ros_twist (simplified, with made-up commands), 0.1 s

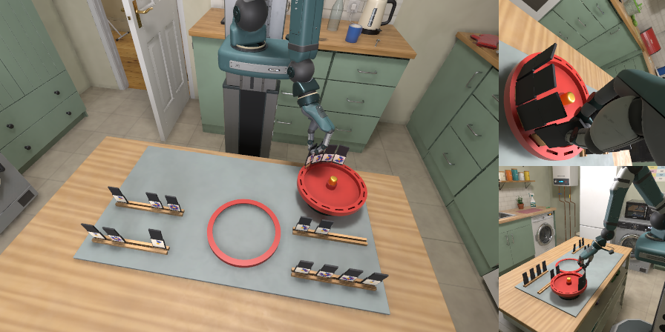R 398 265 973, 22 -11 -97, 58 82 4, 0, tips 15 40 125, 21 54 125, 4 54 126. Base. Camera 1002 129 1479, -69 -7 -72, -15 99 5

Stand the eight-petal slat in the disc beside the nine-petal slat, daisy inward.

twist: {linear: {x: -0.004, y: -0.002, z: -0.028}, angular: {x: 0.00, y: 0.00, z: 0.00}}
gripper: {position: 0.000}
thumb: {thumb_x: 0.000, thumb_y: 0.000, thumb_z: 0.000}
index: {index_x: 0.000, index_y: 0.000, index_z: 0.000}
middle: {middle_x: 0.000, middle_y: 0.000, middle_z: 0.000}
cmd_vel: {linear: {x: 0.000, y: 0.000}, angular: {z: 0.00}}
